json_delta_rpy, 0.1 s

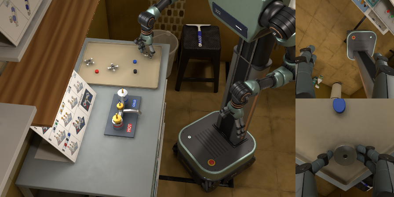R 298 -412 873, 0 0 -100, 10 -99 0, 52, tips 0 -35 145, 12 34 146, -12 34 146. L 242 248 897, -1 -2 -100, -7 -100 2, 126, tips 0 75 145, 12 -74 147, -12 -74 147. Base. Camera 1101 874 2244, -34 -55 -76, -84 54 -1

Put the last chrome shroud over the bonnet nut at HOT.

{"right": {"grip": 0.37, "thumb": {"thumb_x": 0.0, "thumb_y": 3.7, "thumb_z": 0.0}, "index": {"index_x": 0.0, "index_y": -4.3, "index_z": -0.1}, "middle": {"middle_x": 0.0, "middle_y": -4.0, "middle_z": 0.0}}}
